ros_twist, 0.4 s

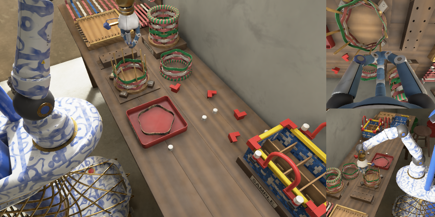R 474 225 166, 0 0 -100, 50 87 0, 0, tips 0 -6 146, 5 3 147, -4 3 147. Base. Camera 195 -593 757, 29 56 -77, 88 -48 -1

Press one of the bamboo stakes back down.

twist: {linear: {x: -0.004, y: -0.004, z: -0.024}, angular: {x: 0.00, y: 0.00, z: 0.00}}
gripper: {position: 0.000}
thumb: {thumb_x: 0.000, thumb_y: 0.003, thumb_z: -0.003}
index: {index_x: -0.007, index_y: -0.005, index_z: -0.005}
middle: {middle_x: 0.010, middle_y: -0.003, middle_z: -0.003}
cmd_vel: {linear: {x: 0.000, y: 0.000}, angular: {z: 0.000}}
